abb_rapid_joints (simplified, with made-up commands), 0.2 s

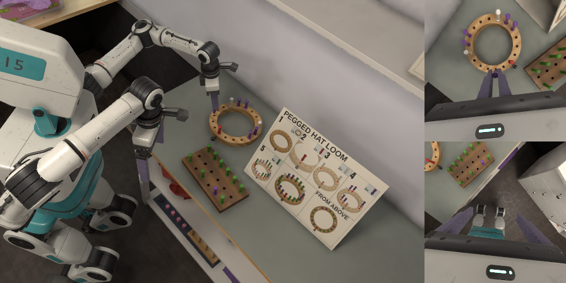R joints 149 10 -112 77 -32 97 -120, 372 -25 316, 0 0 -100, 0 -100 0, 128. L joints 116 66 -101 95 95 -95 41, 488 405 128, 17 4 -99, 23 -97 0, 14. Torso joints 213. Base. Camera 590 -592 1178, -6 61 -79, 98 19 8
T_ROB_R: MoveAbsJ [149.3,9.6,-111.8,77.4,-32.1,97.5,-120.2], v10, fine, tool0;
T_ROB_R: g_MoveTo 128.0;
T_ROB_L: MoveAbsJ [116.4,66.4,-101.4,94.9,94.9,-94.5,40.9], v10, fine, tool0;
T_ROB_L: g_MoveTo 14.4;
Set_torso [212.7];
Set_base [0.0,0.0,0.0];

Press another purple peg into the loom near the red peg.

T_ROB_R: MoveAbsJ [149.3,9.5,-111.8,77.3,-32.1,97.5,-120.3], v10, fine, tool0;
T_ROB_L: MoveAbsJ [114.8,67.1,-101.7,95.9,94.0,-92.8,41.2], v80, fine, tool0;
T_ROB_L: g_MoveTo 0.3;
Set_base [-0.1,0.0,0.0];
